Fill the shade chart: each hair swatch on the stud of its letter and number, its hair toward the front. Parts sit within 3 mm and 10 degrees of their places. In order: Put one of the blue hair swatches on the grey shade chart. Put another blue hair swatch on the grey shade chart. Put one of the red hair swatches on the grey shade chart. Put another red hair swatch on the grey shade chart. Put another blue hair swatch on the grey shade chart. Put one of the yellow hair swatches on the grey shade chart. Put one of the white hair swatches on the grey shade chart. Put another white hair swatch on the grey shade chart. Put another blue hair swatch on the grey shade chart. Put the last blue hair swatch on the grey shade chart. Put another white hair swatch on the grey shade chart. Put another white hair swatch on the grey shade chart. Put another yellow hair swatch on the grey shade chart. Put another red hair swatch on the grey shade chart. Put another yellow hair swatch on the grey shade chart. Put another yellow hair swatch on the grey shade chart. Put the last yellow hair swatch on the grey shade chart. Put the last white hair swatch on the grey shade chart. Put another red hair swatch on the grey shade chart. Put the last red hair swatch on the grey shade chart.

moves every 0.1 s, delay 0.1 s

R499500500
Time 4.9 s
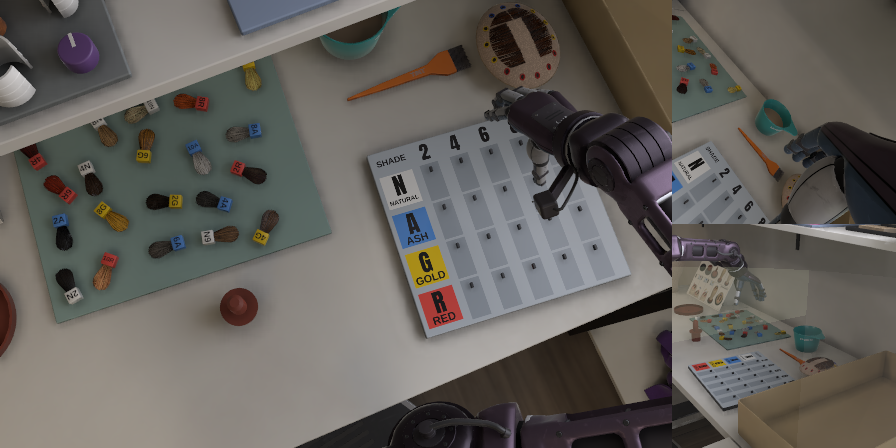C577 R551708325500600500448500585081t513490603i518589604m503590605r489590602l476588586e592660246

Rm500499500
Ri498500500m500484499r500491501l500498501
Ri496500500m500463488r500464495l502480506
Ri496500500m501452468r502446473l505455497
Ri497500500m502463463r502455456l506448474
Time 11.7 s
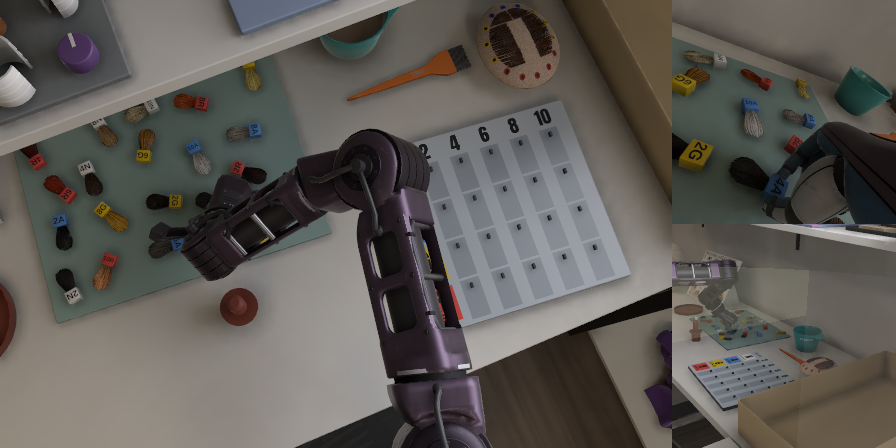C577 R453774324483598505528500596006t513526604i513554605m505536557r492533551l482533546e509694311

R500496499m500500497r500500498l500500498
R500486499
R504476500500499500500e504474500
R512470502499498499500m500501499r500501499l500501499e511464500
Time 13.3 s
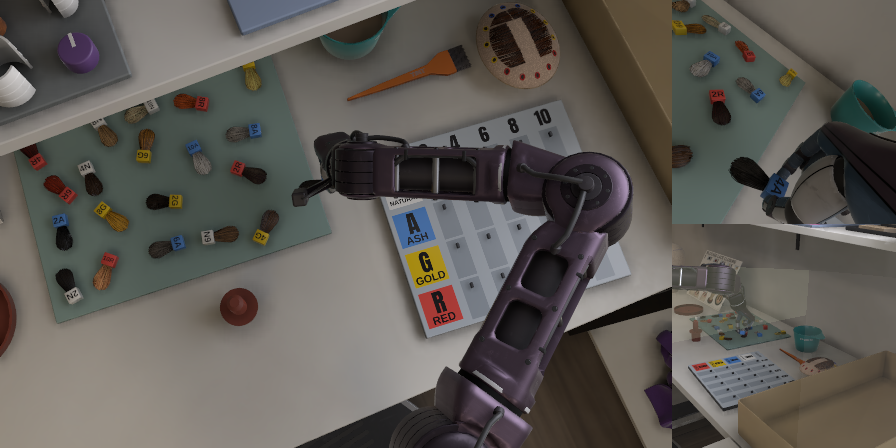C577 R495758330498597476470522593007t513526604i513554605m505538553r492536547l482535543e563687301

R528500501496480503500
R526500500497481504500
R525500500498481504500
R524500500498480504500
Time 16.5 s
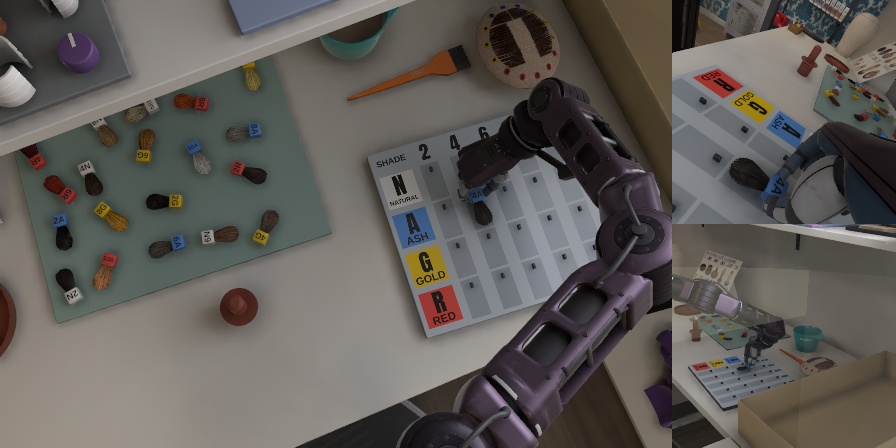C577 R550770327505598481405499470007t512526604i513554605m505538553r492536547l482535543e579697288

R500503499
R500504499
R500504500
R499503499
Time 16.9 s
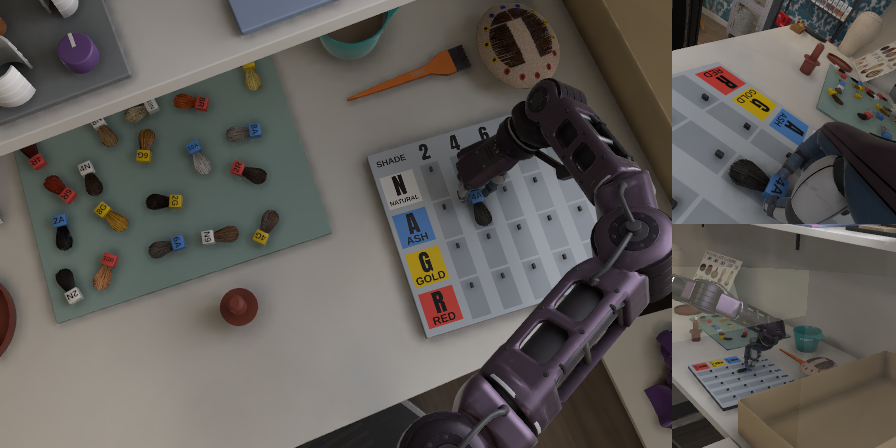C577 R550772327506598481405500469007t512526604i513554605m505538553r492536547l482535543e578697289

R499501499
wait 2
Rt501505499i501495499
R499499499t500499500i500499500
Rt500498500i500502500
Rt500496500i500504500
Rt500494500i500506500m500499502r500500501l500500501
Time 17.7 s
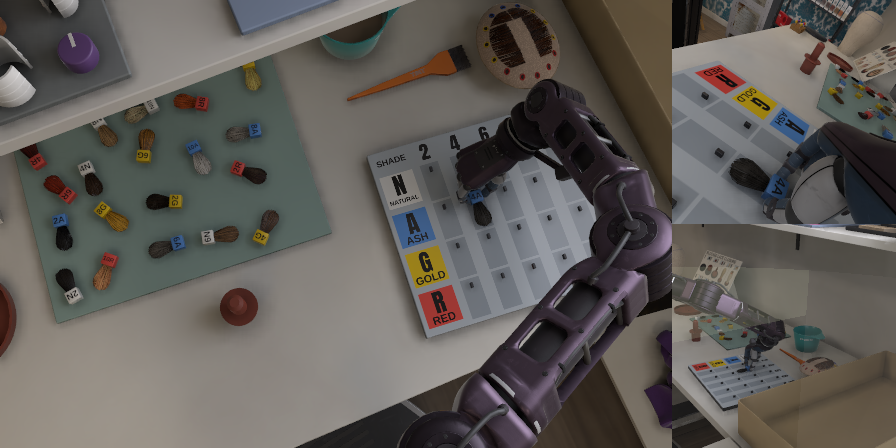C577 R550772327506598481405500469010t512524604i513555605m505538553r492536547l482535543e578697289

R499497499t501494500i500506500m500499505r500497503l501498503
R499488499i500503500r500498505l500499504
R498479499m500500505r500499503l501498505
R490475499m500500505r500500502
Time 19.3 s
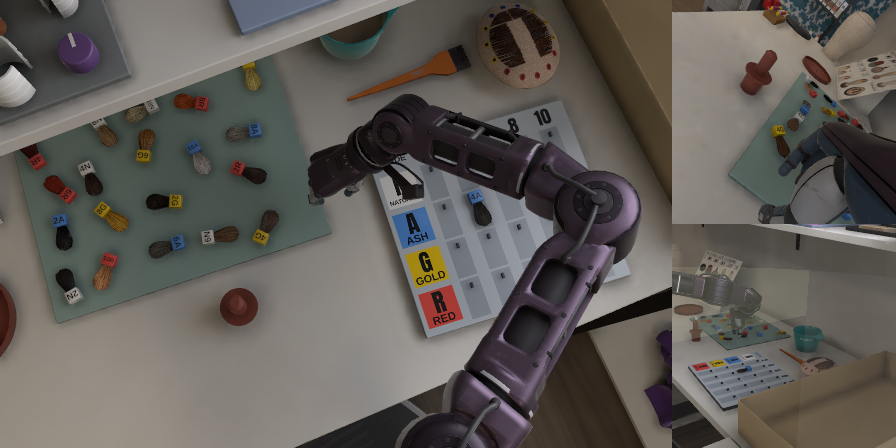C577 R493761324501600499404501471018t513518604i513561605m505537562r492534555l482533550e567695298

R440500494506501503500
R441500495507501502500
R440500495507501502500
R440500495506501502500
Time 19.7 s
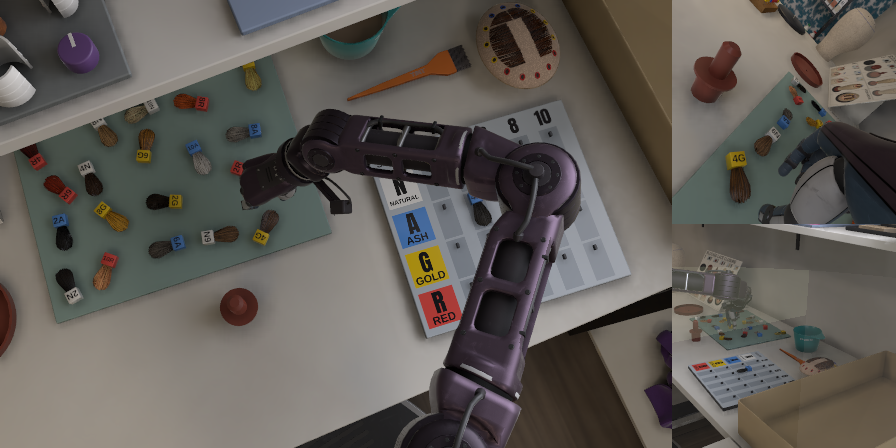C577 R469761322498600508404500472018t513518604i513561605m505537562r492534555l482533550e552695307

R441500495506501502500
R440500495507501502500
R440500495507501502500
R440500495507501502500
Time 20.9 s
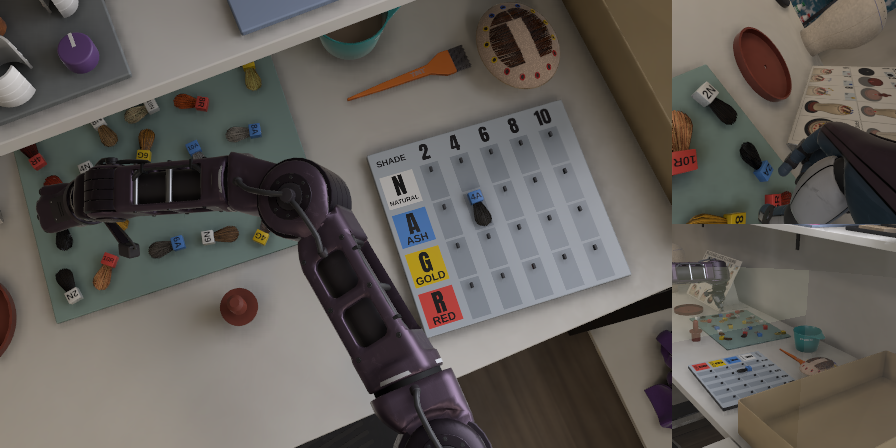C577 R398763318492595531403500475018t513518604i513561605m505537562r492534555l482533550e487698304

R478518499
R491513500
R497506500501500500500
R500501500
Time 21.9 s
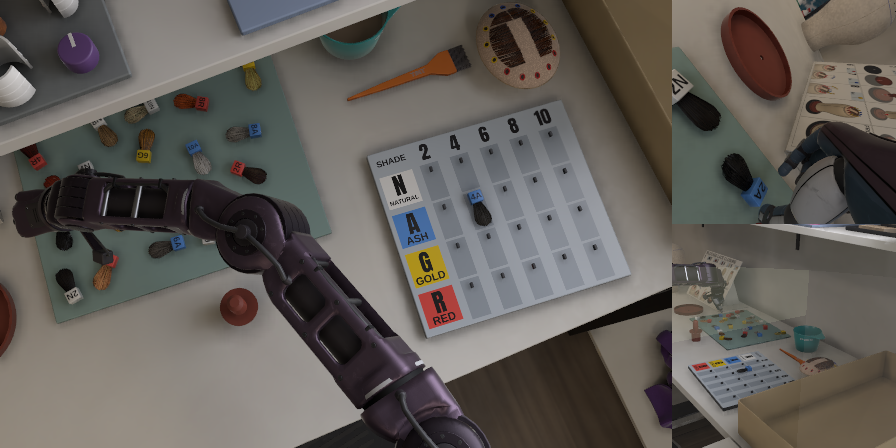C577 R390769318492594533403500475018t513518604i513561605m505537562r492534555l482533550e476704296

R501512499t500504500i500496500
R500509499
R500506499
Rt500504500i500496500e503506499
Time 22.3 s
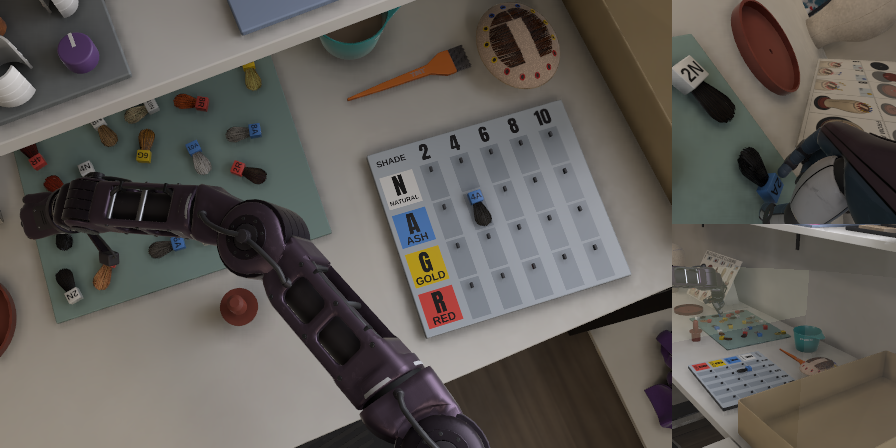C577 R390773318492594533403500475015t513520604i513559605m506537562r492534555l482533550e475707295

hold
Rt500503500i500496500
Rt500503500i500496500
Rt500503500i500496500
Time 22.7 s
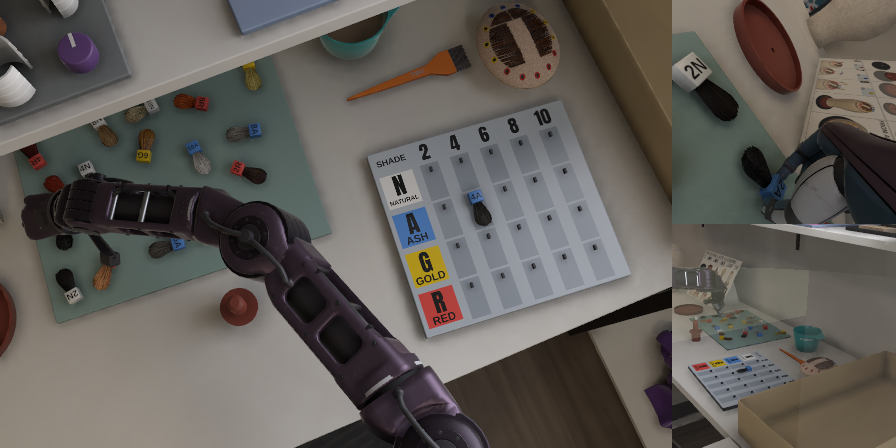C577 R390774318491594533403500475009t513524604i513555605m506537562r492534555l482533550e476709295

Rt500502499i500498499
Rt501506498i501493498m500500499r500500499l500500499
R500494499t501511496i502489496m500500497r500500497l500500498
R501485499t501511497l501500498
R505477502m500500497l501500498
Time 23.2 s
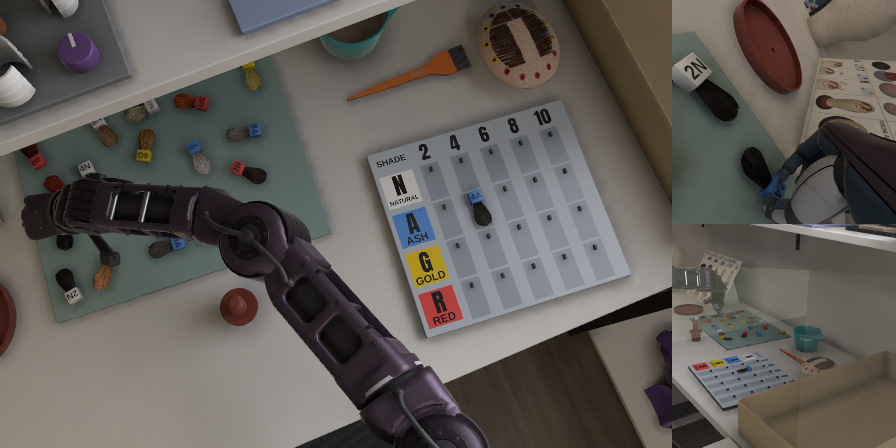C577 R390774318492594533403500475007t513525604i513553605m506537561r492534554l482533549e476709295

R513474506m500500497r499500498l501500498
R525477511r499500498
R537482516m500500497r500500498l500500498
R547488520
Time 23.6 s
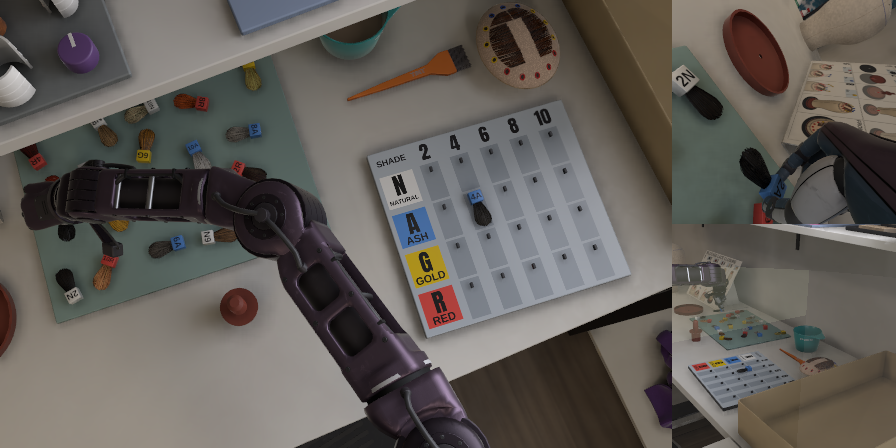C577 R395764321491594533403500475007t513525604i514553605m506537557r492534551l483533547e482701301

R552493520500499500500t501511497m500500498r500500498l500500498
R554497519m500500498r500500498e550492518
R555499518500498500500e551494514
R556500516e551495510
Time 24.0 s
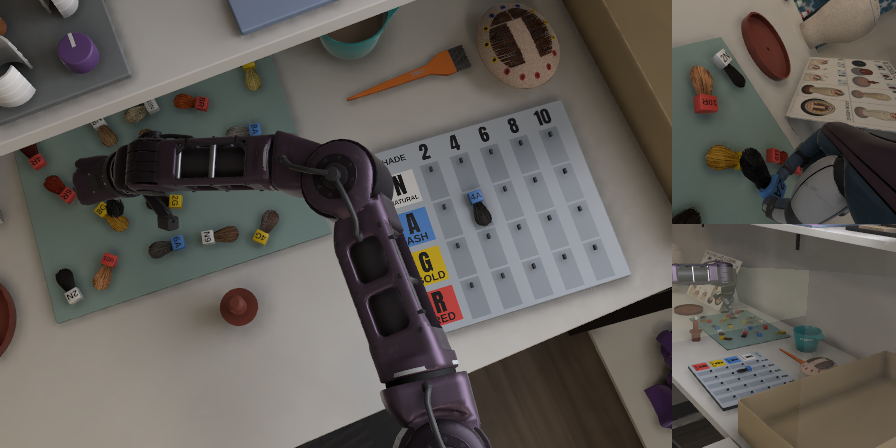C577 R415761329491594534403500474007t513525604i514553605m506537555r492534549l482533545e502696310

R557500514m500501499r500501499l500501499
R557500511500499499500
R557501509
R557500508500498500500
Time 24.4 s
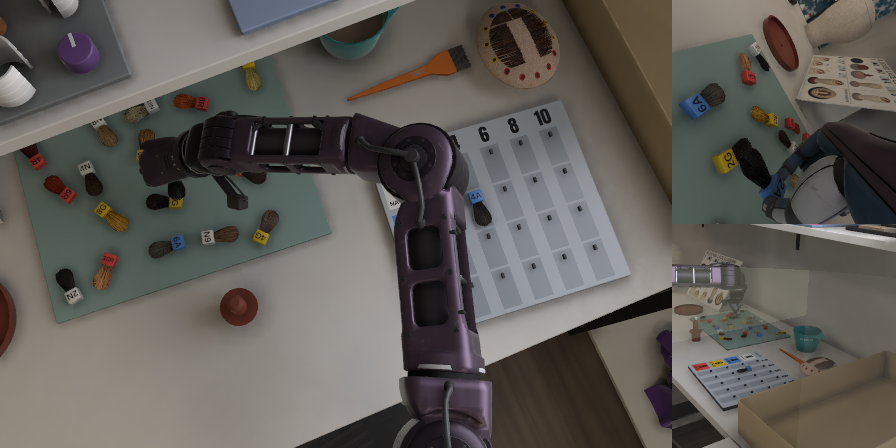C577 R438761335490594534404500473008t513525604i514553605m506538553r492535548l482533544e523695313

R557500506r499501499l500501499
R557500504
R557500502499499499500e548500485
R557500499e548500481
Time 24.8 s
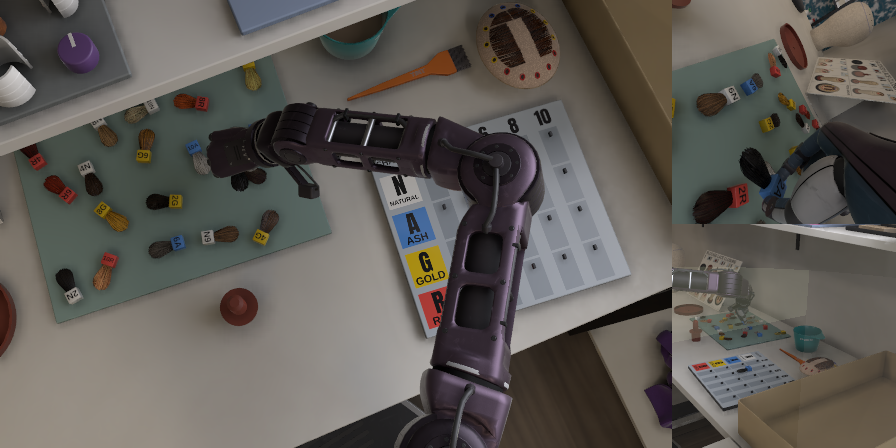C577 R461761338489593534404499471008t513525604i514553605m506538553r491535547l482534543e545696309

R558500497500498500500e547499478
R557500495e546501474
R557500494e543501472
R557500491499499499500
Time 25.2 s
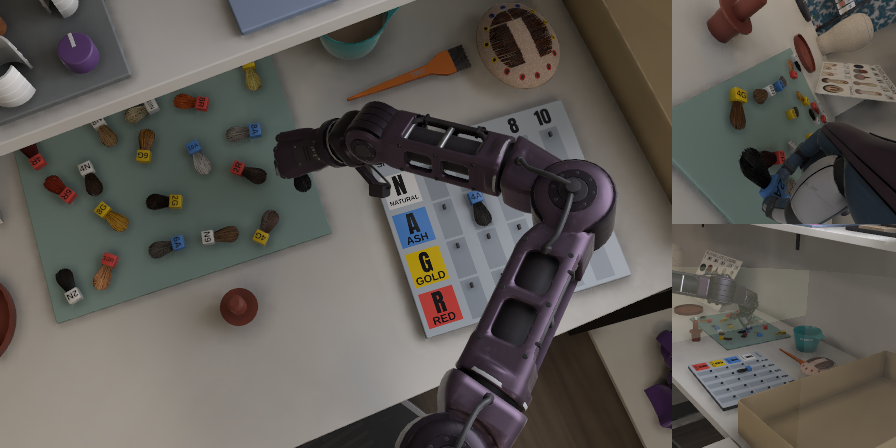C577 R484761337488593534405499469008t513525604i514553605m506538553r491536547l482535543e564696301

R556500489
R556499488500499500500
R556500486500498500500
R555500484
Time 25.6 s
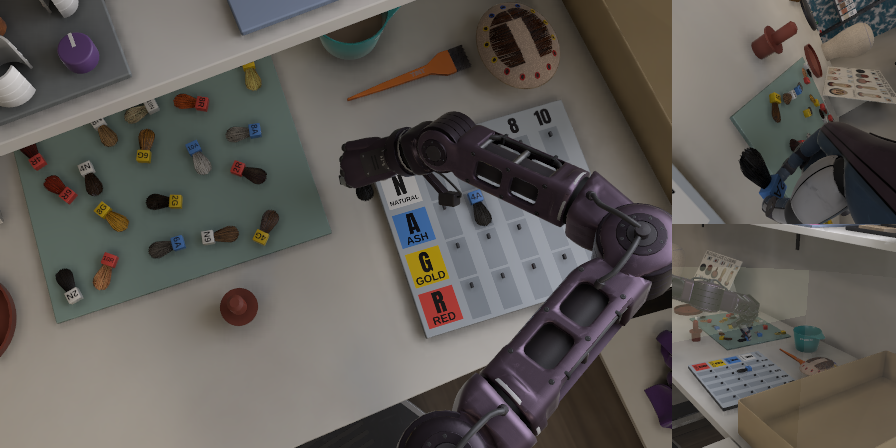C577 R508761333488594533405499468008t513525604i514553605m506538553r491536547l482535543e580696287

R553501482
R549505482
R543510483500499499500
R532514488
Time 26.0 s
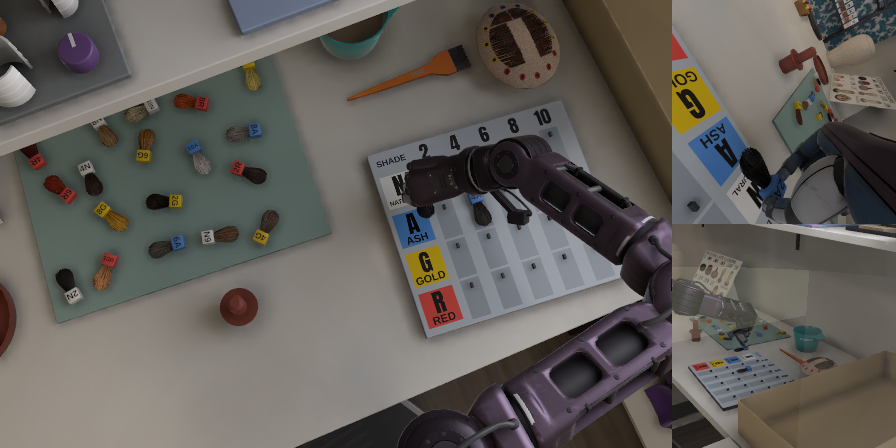C577 R529762326487594533406499467008t513525604i514553605m506538553r491536547l482535543e590694273

R518519493
R507517497
R501510499
hold
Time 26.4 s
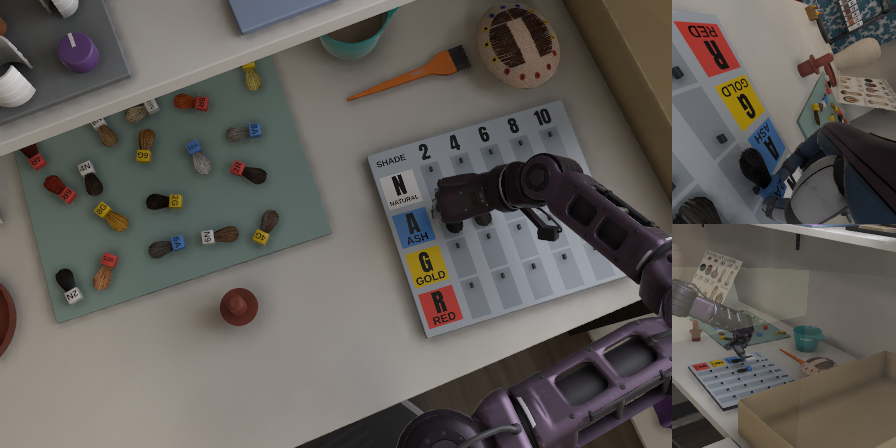C577 R539768323488593533406500466008t513525604i514553605m506538553r491536547l482535543e592693269

hold
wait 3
R498499500
hold
hold
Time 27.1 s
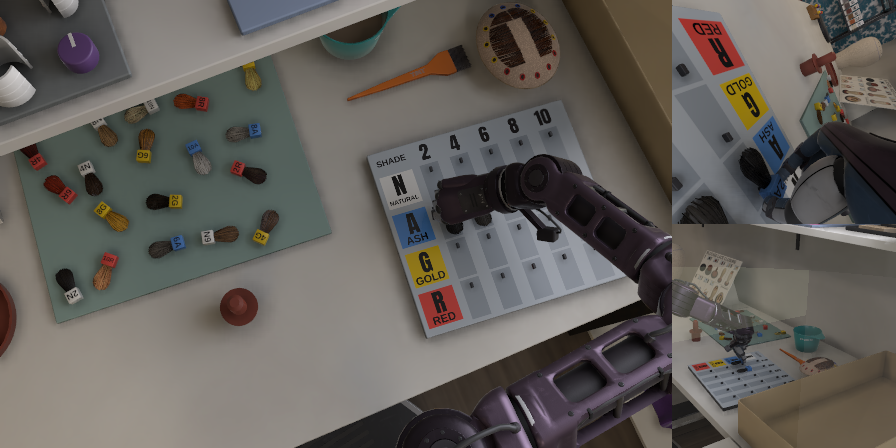C577 R539769323488594533406500466008t513525604i514553605m506538553r491536547l482535543e592693269

hold
R498501501497501500500
R498502501496502500500
R498503501496503500500
R498503500
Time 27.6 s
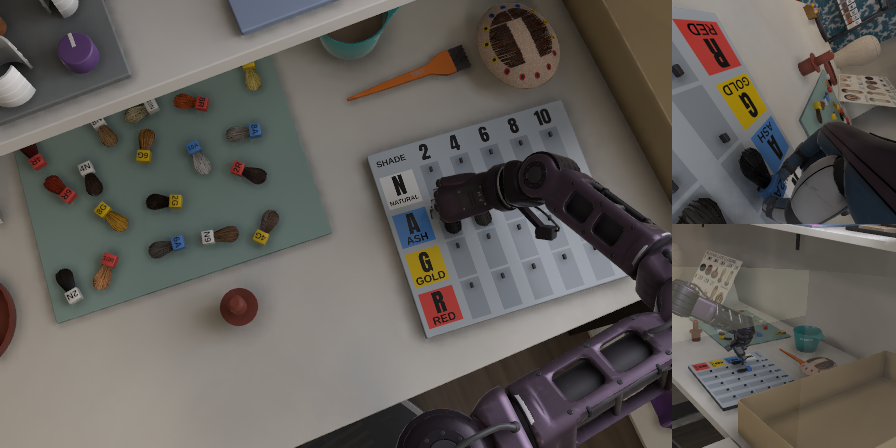C577 R538770323488595530405499467008t513525604i514553605m506538553r491536547l482535543e591694271

R498503500
R499504500
R499505500
R499505499
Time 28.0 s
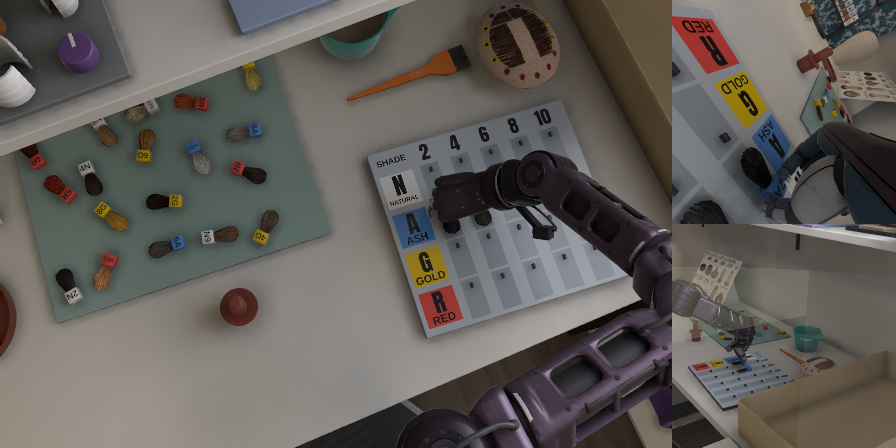C577 R538771324489595529405498469008t513525604i514553605m506538553r491536547l482535543e591694272

R499503499
hold
hold
R499500500t502508498i501493498
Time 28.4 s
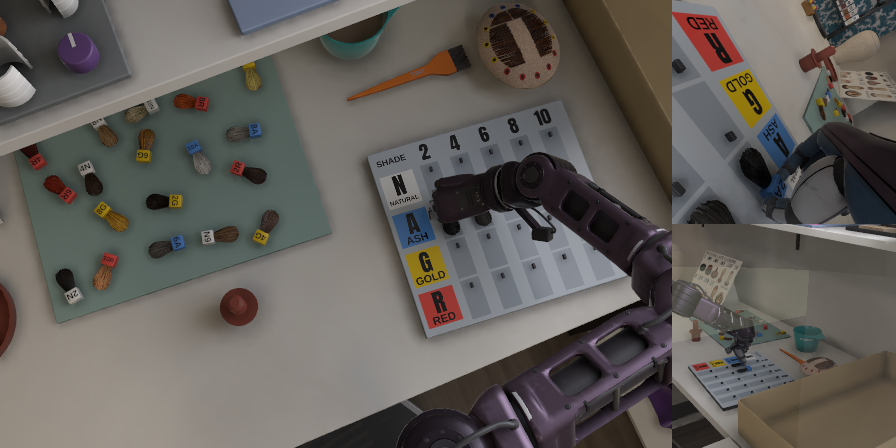C577 R538772323489595529405498469008t513525604i514553605m506538553r491536547l482535543e591694272

R499499500t501503499i500498499
Rt500499500i500501500
Rt500497500i500503500
R499499500t500495500i500504500
R499497500t500496500
R499489500t500497500i500503500m500499502r500500501l500500501
R497480500t500498500i500503500m500499505r500500503l500499503e503500492
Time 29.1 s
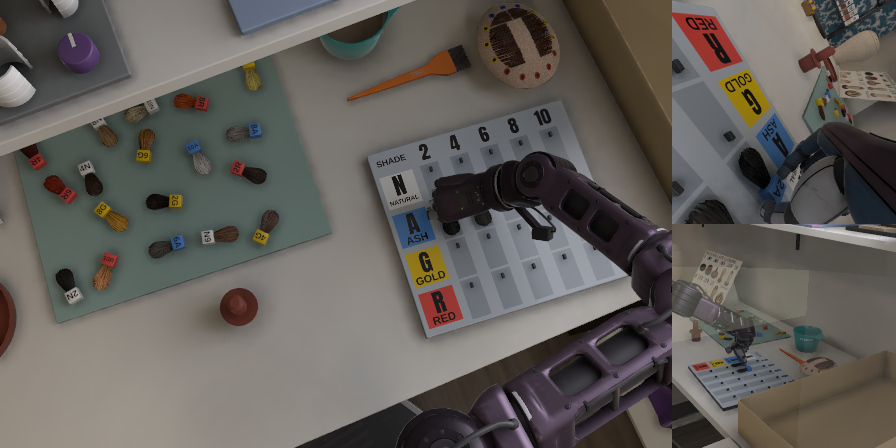C577 R538772324489595529405498469014t513520604i513557605m506538553r491536547l482535543e591694272

R490476502r500499503e502501495
R480478506499501500500t500498501m500500505r500499505l501499505
R465484510499503500500i499501501m500500505r500500503l500500503
R453490513499505500500r500500503
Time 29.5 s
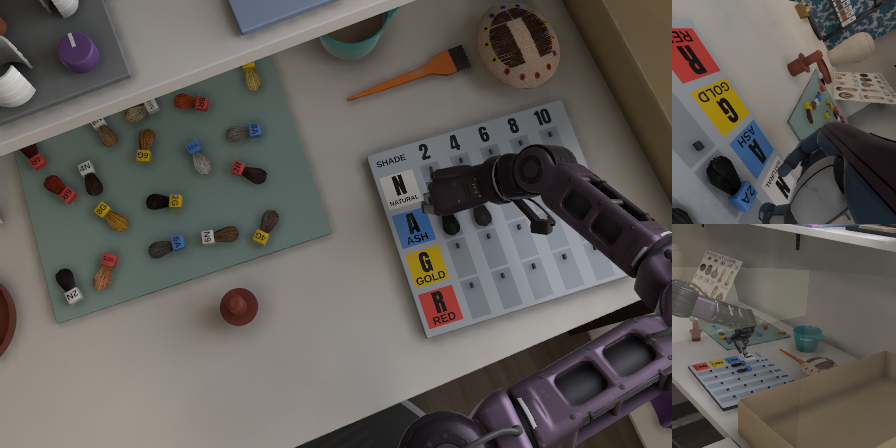C577 R535764325489595529405498469017t513519604i513560605m506537558r491535550l482533546e591694271

R445495512499507499500l500500501
R442498511498508499500r500500502l501500501
R441499509498509500500
R441499506498509500500
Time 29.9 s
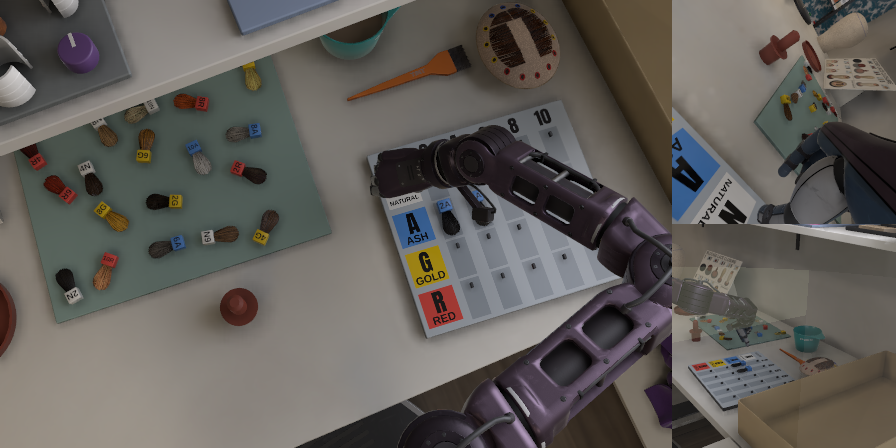C577 R514761330492596527402499478019t513517605i512561606m506537562r491535553l482533549e584695282

R440499503499509500500r500499501l500500501
R439499501499509500500e462500533
R440499499499509500500
R440499496498510500500
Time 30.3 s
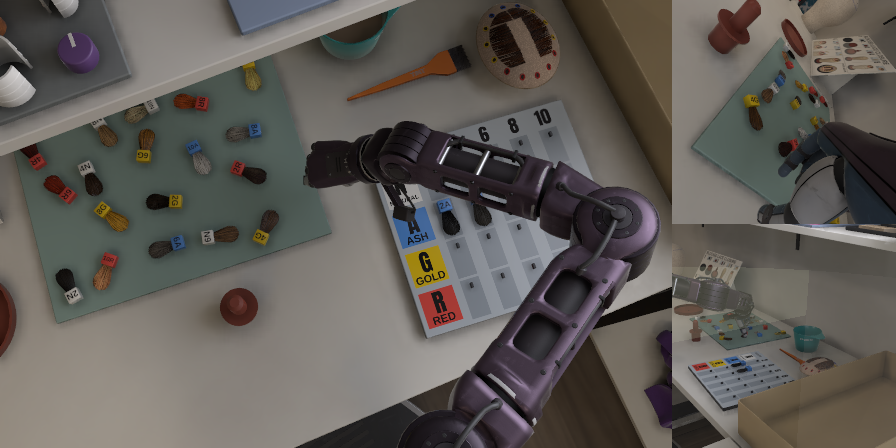C577 R491761332496597526400499490019t513517605i512561606m506537562r491534555l482533550e570697296

R441499492498510500500l501499500
R442499490498510500500
R443499487499509500500
R443500484499509500500
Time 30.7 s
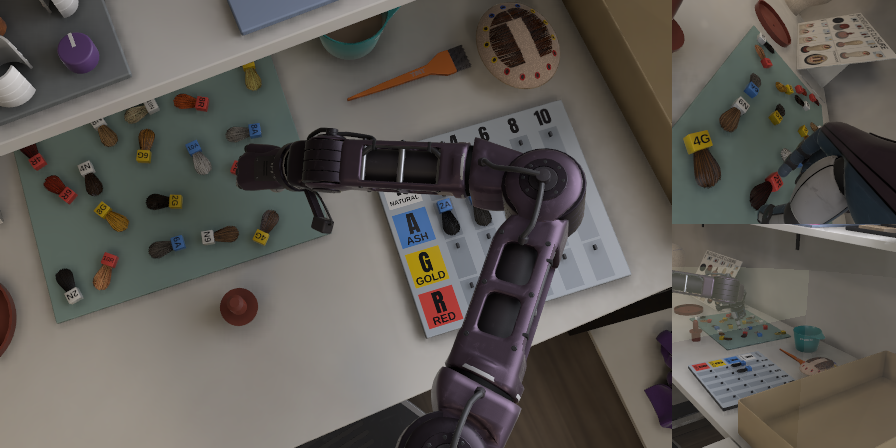C577 R467761330500597523400499503019t513517605i512561606m506537562r491534555l482533550e552698307

R444500481498509500500e449509511
R445500479498509500500e447507508
R446499477498509501500
R447499474499509501500
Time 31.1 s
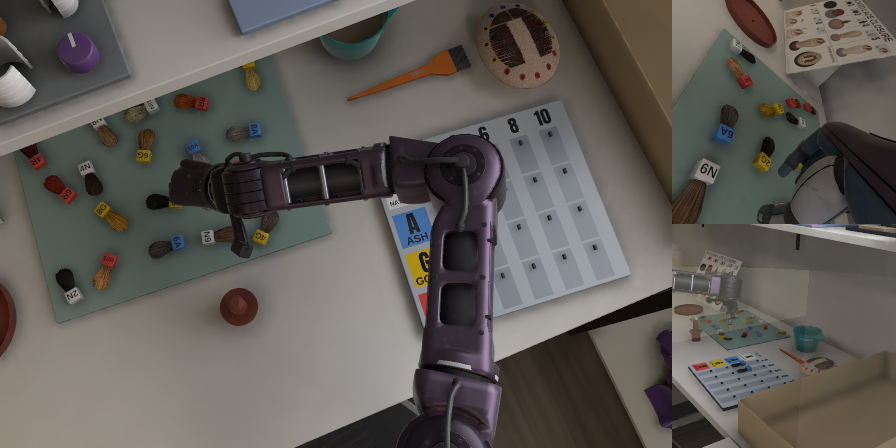C577 R444761323503598520401500516019t513517605i512561606m506537562r491534555l482532550e531702312

R449499472499509500500
R450501470499508500500
R453505469499507501500e448509488
R459509472499505501500e455509486
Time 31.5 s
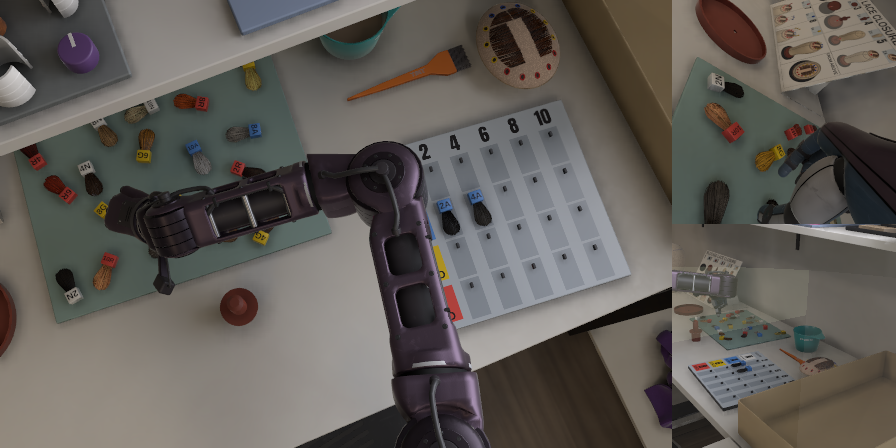C577 R423761312505598517404500528019t513517605i512561606m506537562r491534555l482532550e508706310

R471514478e467511487
R482516485500502500500e481512490
R492511493
R498505497
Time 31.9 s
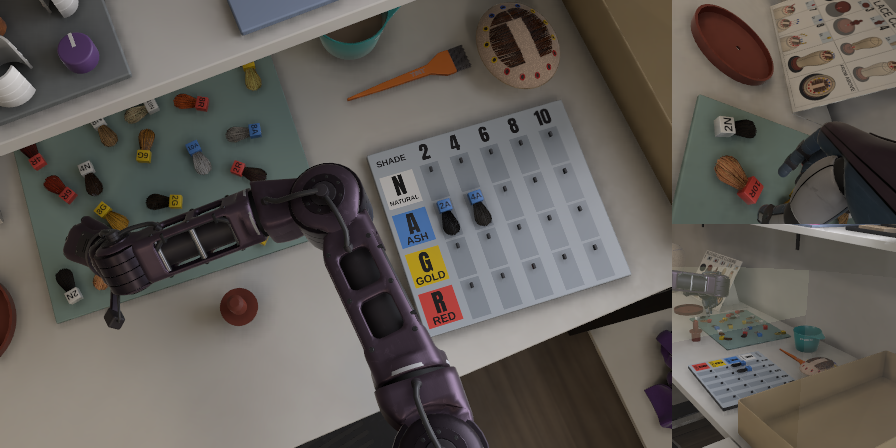C577 R410766303506599516406500533019t513517605i512561606m506537562r491534555l482532550e494710305

R500500499
hold
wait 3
R501500499
hold
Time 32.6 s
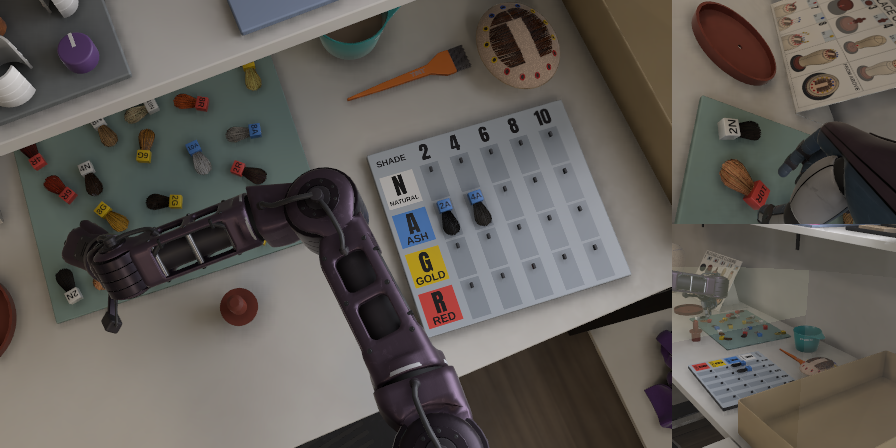C577 R409768303506599516406500533019t513517605i512561606m506537562r491534555l482532550e494711305

hold
hold
R500505498
R501510498501499500500
R501513498
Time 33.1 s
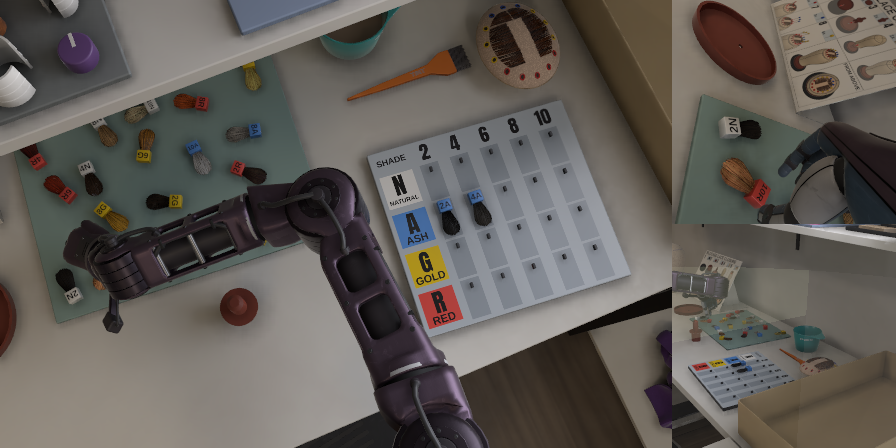C577 R410768303506599516406500533019t513517605i512561606m506537562r491534555l482532550e494711305

R501512499t500506500i500494500
R500509499
R500506499t500506500i500493500
Rt500506500i501493500
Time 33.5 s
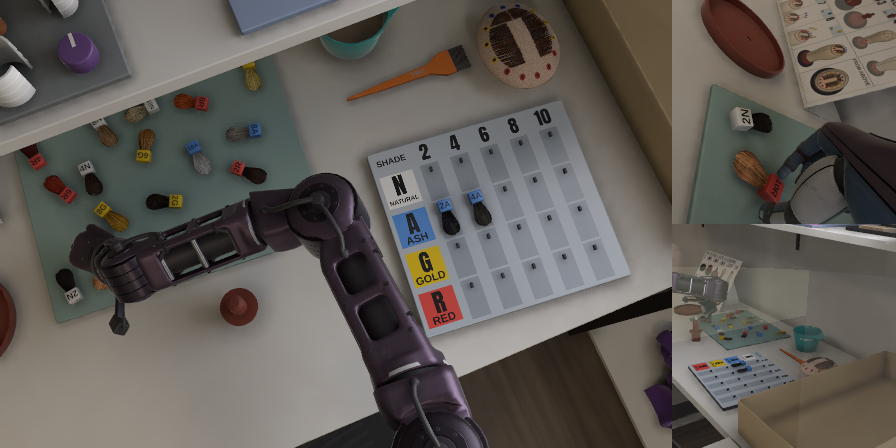C577 R410773303505598517405500532013t513521605i512557606m506537562r491534555l482532550e494714304

Rt500506500i501493500
Rt500502499i501497499
Rt500506498i501492497
Rt501511496i502488495m500500497r500500498l500500498
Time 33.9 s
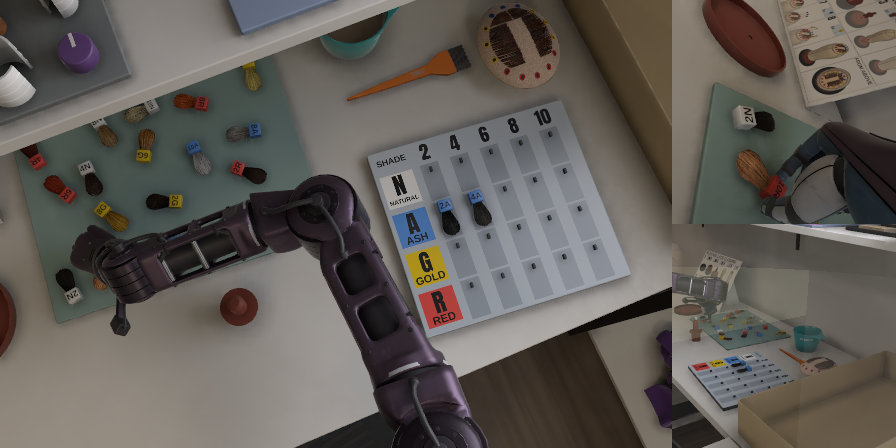C577 R410774303505598517405500532008t513524605i513553607m506537562r491534555l482532550e494715304

Rt501514496i502487496
Rr500500497l501500498
R500494499m500500497l501500498
R500484499r500500498
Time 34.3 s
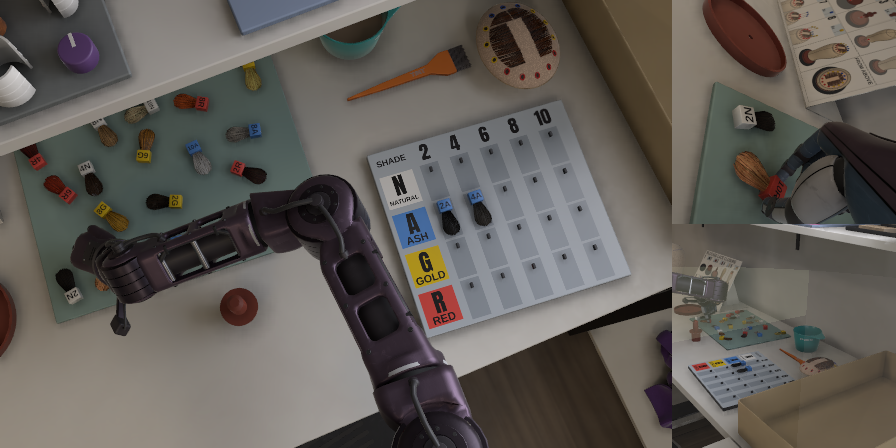C577 R410774303505598517405500532007t513524605i513552605m506537559r491534553l482533548e494715304

R506475501499500500500t502513496m500500497r500500498l500500498
R515473503498499500500
R529476506495499499500m500500497r500500498l500500498e529481514
R543482509492498499500e544481516
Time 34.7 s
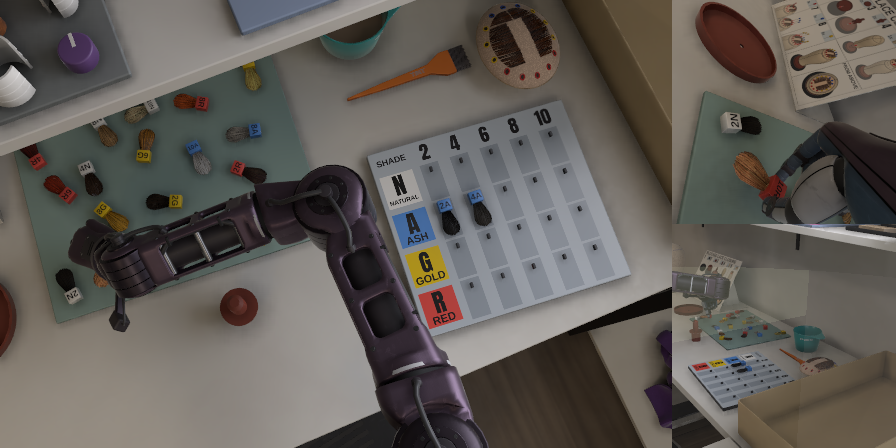C577 R413766303505599515405500532007t513525604i513552606m506537556r492533551l482533546e497711306

R552489511489498498500m500500498r500501498l500501498e555486514
R558495512487497498500
R559497512486496498500m500501498r500501498
R559499511487496498500
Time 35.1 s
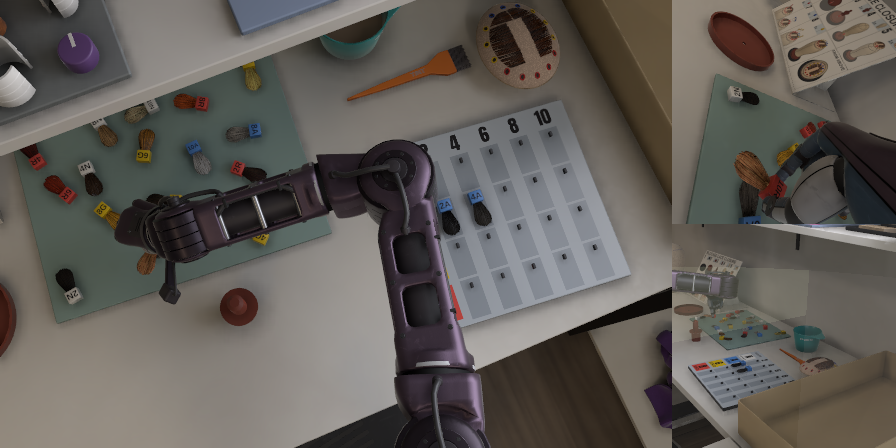C577 R432761307507600502404506529007t513525604i513552606m506537554r492534549l482533544e517705312

R560500510488496499500
R559500508489495499500
R560500508490495500500
R560500507491495500500
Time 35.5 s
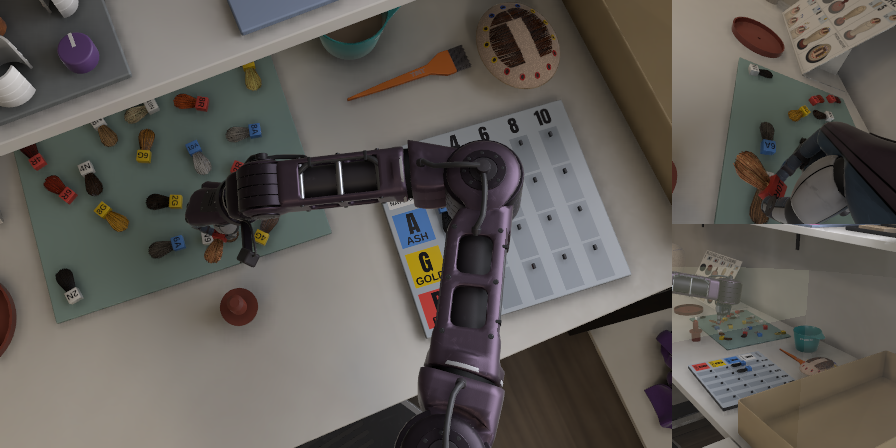C577 R457761311508599486403511522008t513525604i513552606m506538552r492534548l482534543e541703310

R561501506492495500500e549493480
R560500505494495501500
R560500504495495501500
R560500503496494501500
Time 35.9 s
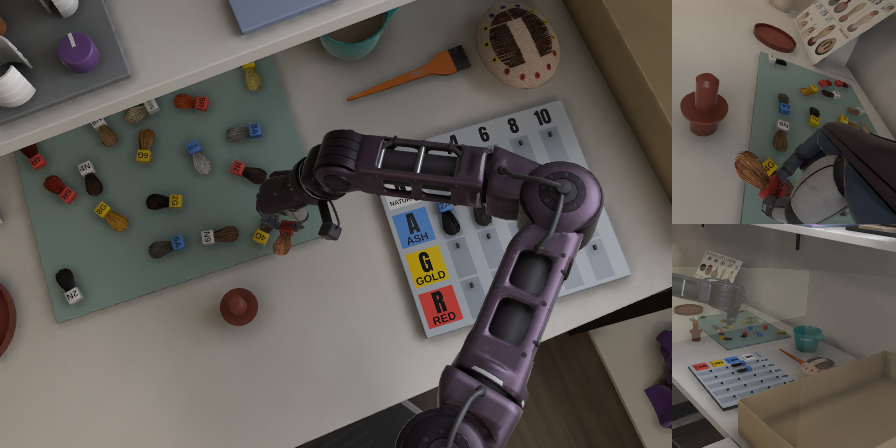C577 R481761313508597477402512514008t513525604i513552606m506538552r492534548l482534543e561701302

R560500502497494502500
R561500501499494502500
R561500501500494503500
R560500500501494503500
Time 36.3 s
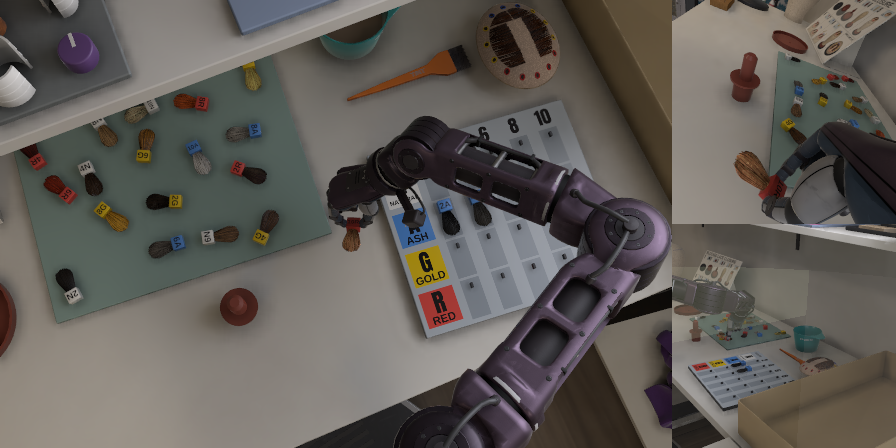C577 R506761314507596474401509506008t513525604i513552606m506538552r492534548l482534543e577698290

R560500498503493503500
R559500497504493503500
R559500497505493503500t502512497r500501499l500501499
R560500496506492503500e517492472
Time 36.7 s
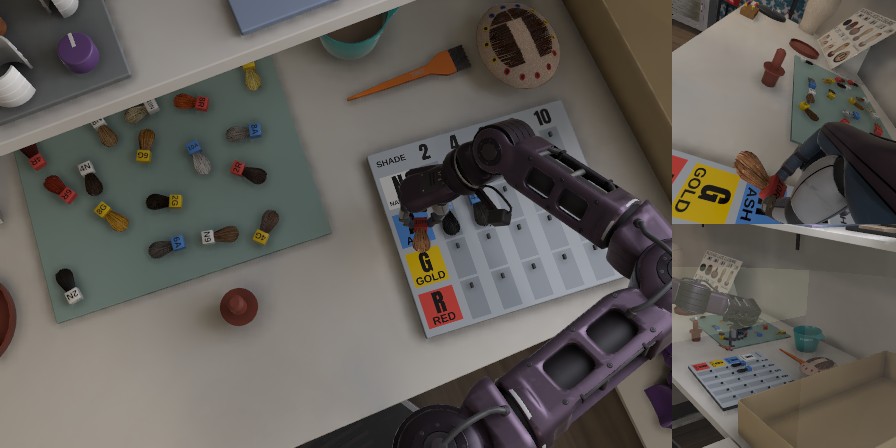C577 R530761314504597478400504497008t513525604i513552606m506538552r492534548l482534543e587693278

R560499495508492503500e515493473
R560499494509492503500e513495474
R559500493510492503500
R558500492512491503500
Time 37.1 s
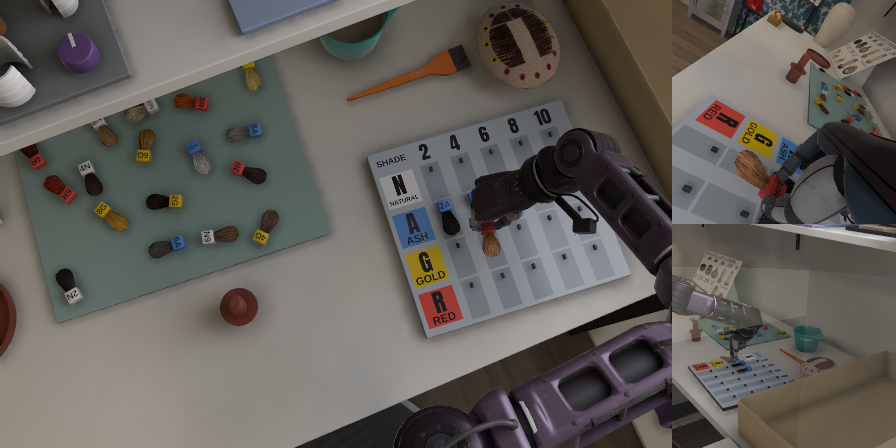C577 R555760313501599489401500487008t514525605i513552606m506538552r492535547l482535543e594690266

R559500491513491503500
R560501490514491503500
R555505490512492502500
R549509491510493501500
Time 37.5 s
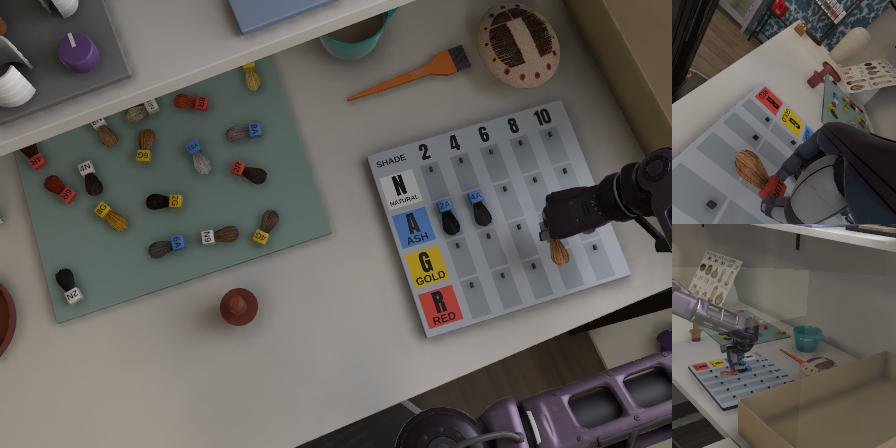C577 R579761310496600506403498475008t514525605i513552606m506538552r492535547l482535543e597689257

R535515494507495500500
R520520497
R508518499
hold
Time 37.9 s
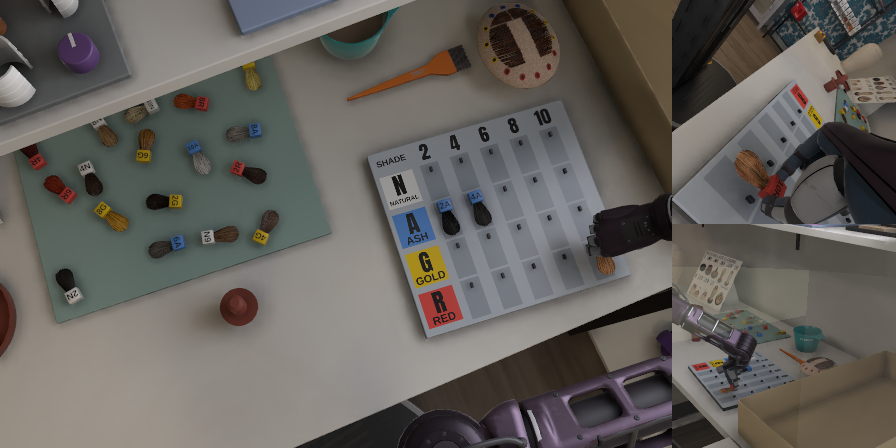C577 R595766307493598516405499468008t514525605i513552606m506538552r492535547l482535543e597692257

hold
hold
hold
R499500500
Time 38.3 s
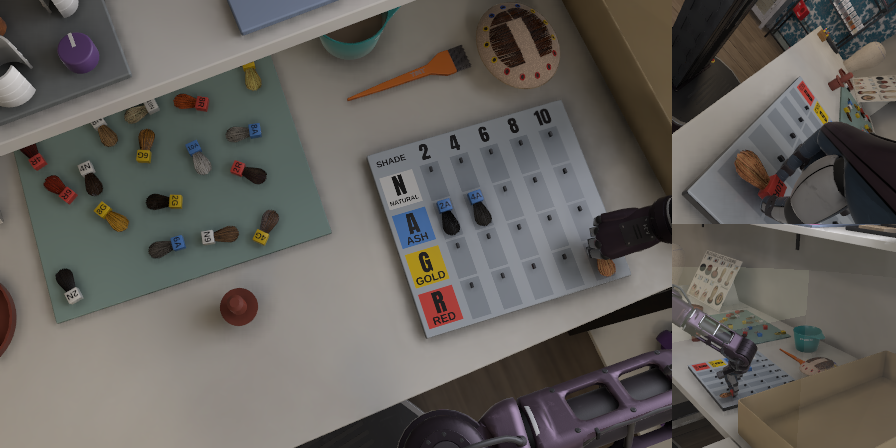C577 R595769307494599516405500468008t514525605i513552606m506538552r492535547l482535543e597693258

hold
R499500500500499500500
R498502501500498501500
R498503501
R498503501499499501500
R499502500
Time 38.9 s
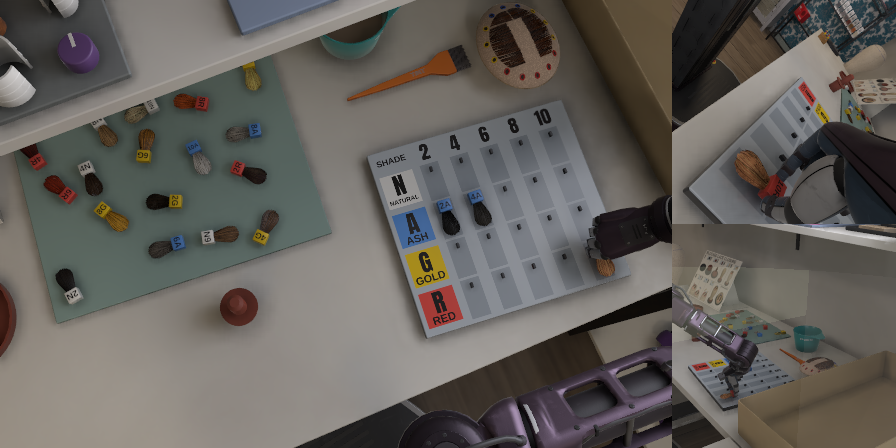C577 R595770307493598516406499466008t514525605i513552606m506538552r492535547l482535543e596693259

R499503500
R499504500
R498504500
R498503500
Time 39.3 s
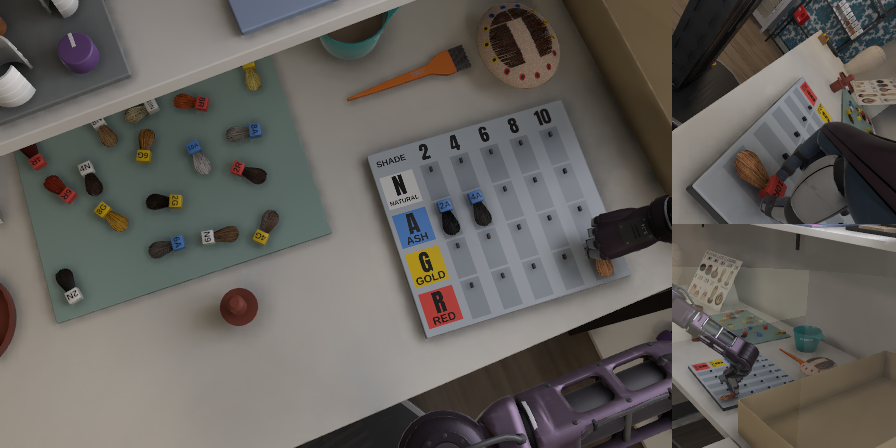C577 R595771307492599515406498466008t514525605i513552606m506538552r492535547l482535543e596694261

hold
hold
R499500500t502509497i501491497r500501500
Rt500503499i500497499
Rt500499500i500501500r500499500
